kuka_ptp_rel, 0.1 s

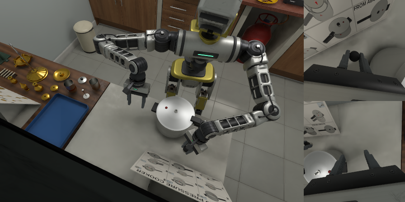R joints 79 78 -62 134 -96 94 59, 366 -295 242, 32 -3 -95, -9 -100 0, 58. L joints 71 19 -82 87 -113 71 15, 497 -11 81, 21 -27 -94, -80 -60 0, 28. Torso joints 420. Base. Camera 743 -163 941, -50 -7 -86, -17 99 2

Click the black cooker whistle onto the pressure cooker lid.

L: PTP_REL {A1 1.93, A2 0.16, A3 1.22, A4 1.57, A5 1.24, A6 2.33, A7 1.85}
L: GRIP(17.9)
